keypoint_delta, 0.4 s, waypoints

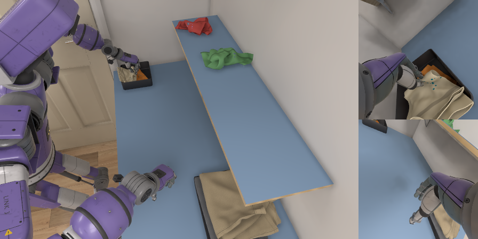R -85 779 358, 0 100 0, 54 0 84, 48, tips 9 -4 124, 22 59 126, 4 58 125, -13 59 121. L -292 880 1133, 6 99 8, -98 7 -20, 0, tips 16 -37 125, 24 -51 126, 5 -49 126, -13 -47 122. Base. Camera 1700, -2 76 65, 100 3 0

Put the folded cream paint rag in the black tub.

R500500500502500503496500496t500501500i500500500m500500500r500500500 L528519507495500499504499501t501479492i496513494m499508496 B500500500
